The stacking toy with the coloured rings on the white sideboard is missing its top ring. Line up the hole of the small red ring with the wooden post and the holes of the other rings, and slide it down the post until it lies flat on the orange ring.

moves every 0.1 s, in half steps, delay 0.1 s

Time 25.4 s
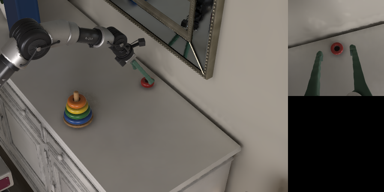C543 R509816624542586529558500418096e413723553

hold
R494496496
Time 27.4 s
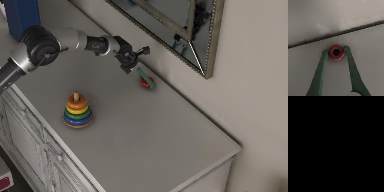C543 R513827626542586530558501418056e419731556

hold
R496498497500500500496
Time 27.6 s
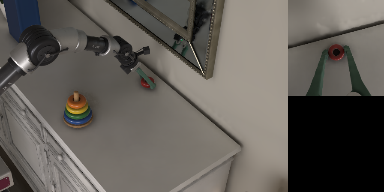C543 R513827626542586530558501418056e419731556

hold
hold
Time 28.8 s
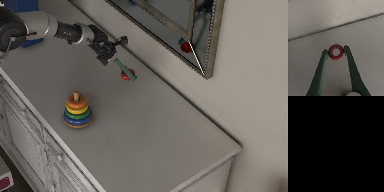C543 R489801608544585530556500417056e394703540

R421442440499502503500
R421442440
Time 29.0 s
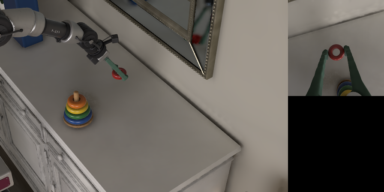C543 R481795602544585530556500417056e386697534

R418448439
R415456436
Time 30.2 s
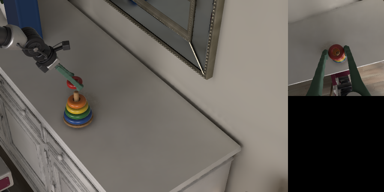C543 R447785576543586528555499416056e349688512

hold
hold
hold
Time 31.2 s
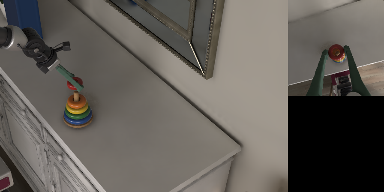C543 R447787575543586528555499416056e349688512

R499530498
R498532496
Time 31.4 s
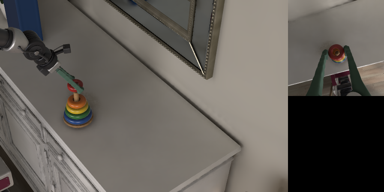C543 R447790575543586528555499416056e351688513

R498530496
R498528496
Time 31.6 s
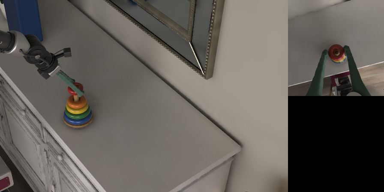C543 R447794575543586528555499416056e353688514

R496530497
R496528497
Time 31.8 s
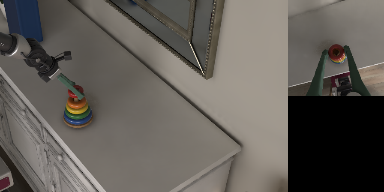C543 R447797575544586528555499416056e355688516

R498524496
R498518496
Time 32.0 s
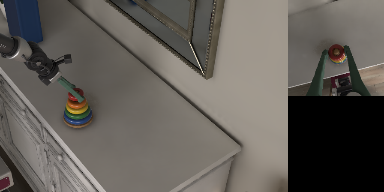C543 R447800575544586528555499416056e357688517

R498512496
hold
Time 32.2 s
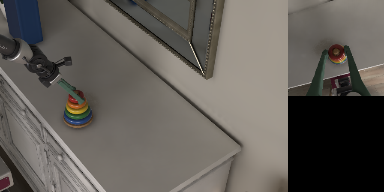C543 R447802575544586528555499416056e358689517

hold
hold
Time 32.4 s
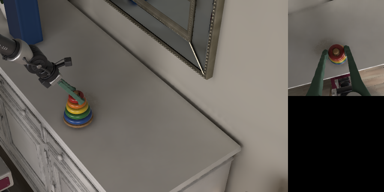C543 R447802575544586528555499416056e358689517

R498500496500500500523
hold
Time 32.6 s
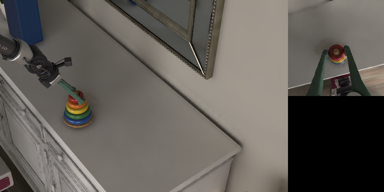C543 R447802575544586528555499416057e358689517

hold
hold
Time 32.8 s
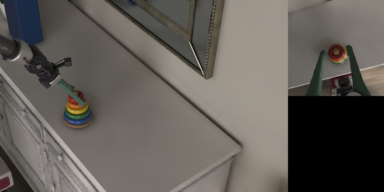C543 R447802575544586528555499416080e358689517

R498494496500500500516
R497488495
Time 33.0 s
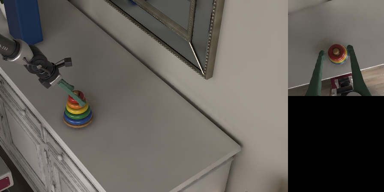C543 R447802575544586528554499416094e358689517

R495478494
R489462492
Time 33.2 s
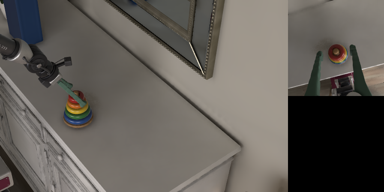C543 R447800575544586528555499416096e356688516

R486446489
R482432486
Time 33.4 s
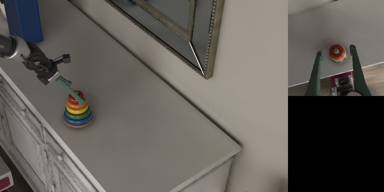C543 R445795574544586528555499416096e352688514

R480426485
R480428485
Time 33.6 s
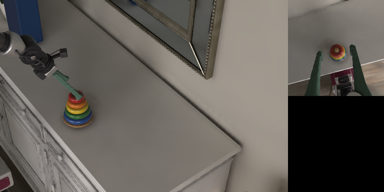C543 R443787573544586528554499416096e345688510

R481436487
R487456491
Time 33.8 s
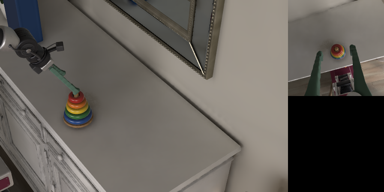C543 R442780571544585528555499416096e340688508

R492474493
R496488497
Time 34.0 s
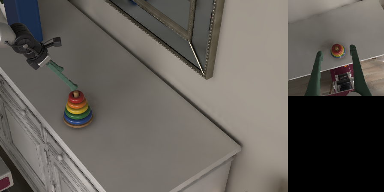C543 R441777571544586528555499416096e339689507

R497494499
hold
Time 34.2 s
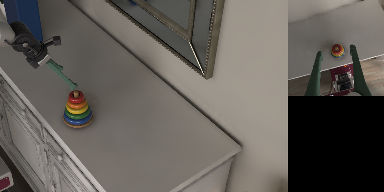C543 R441777571543586528555499416096e338689507

hold
R498498496
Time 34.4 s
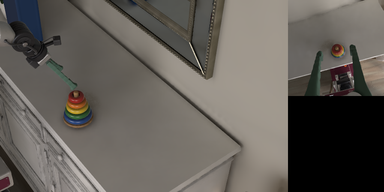C543 R441777571543586528555499416096e338689507

hold
hold
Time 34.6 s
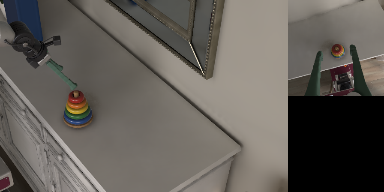C543 R441777571543586528555499416096e339689507

hold
hold
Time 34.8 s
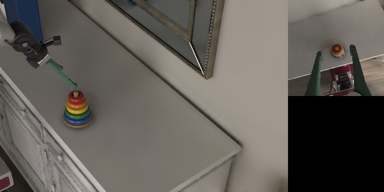C543 R441777571543586528555499416096e339689507

hold
hold
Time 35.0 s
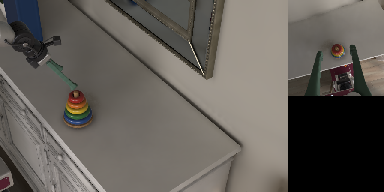C543 R441777571543586528555499416096e339689507

done
